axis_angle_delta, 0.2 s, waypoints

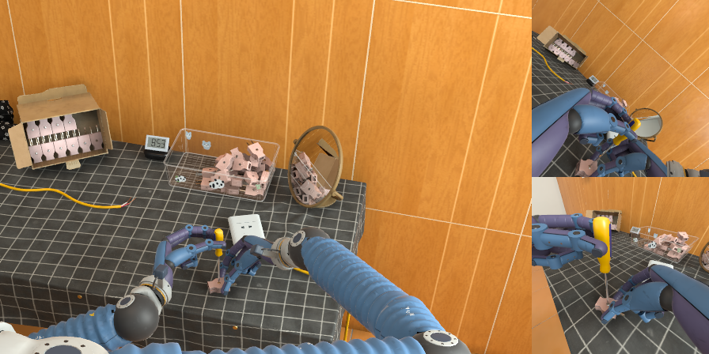R 676 -294 628, -31 56 -77, 88 47 -1, 15, tips 17 20 145, 15 61 142, 7 37 67, -9 32 59. L 665 -275 749, 67 -74 -1, -74 -67 -3, 13, tips 16 -27 145, 24 -55 142, 7 -55 142, -9 -29 61. Camera -521 -616 1936, 76 15 -64, 22 -97 3

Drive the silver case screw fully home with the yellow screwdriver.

right position: 0.1 0.0 -0.1; rotation: 0.72 -0.52 0.45 0.1; gripper: 0.0; thumb: -0.2 0.9 0.0; index: 0.1 -0.9 -0.3; middle: 0.0 0.0 -0.1; ring: 0.0 0.0 0.0
left position: 0.0 0.0 -0.1; gripper: 0.0; thumb: 0.2 -3.0 -0.3; index: -0.3 1.5 -0.6; middle: -0.2 1.4 -0.7; ring: 0.0 0.0 0.0
